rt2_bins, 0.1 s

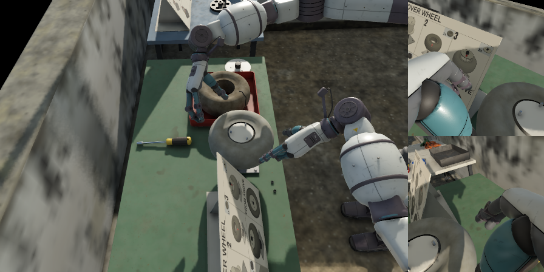R 870 -76 208, -48 41 -78, 65 76 1, 119, tips 22 -14 152, 33 130 153, 9 128 154. L 659 100 208, 49 -39 -78, -62 -79 0, 85, tips 22 14 152, 22 -129 153, 9 -54 93. Base. Camera 836 691 1043, 6 -60 -80, -100 -3 -4

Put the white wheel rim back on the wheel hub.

0 127 124 128 126 127 126 0 128 128 128 128 126 128 128 127 128 127 131 128 132 131 120 76 127 127 129 128 128 128 128 128 128 128 128 128
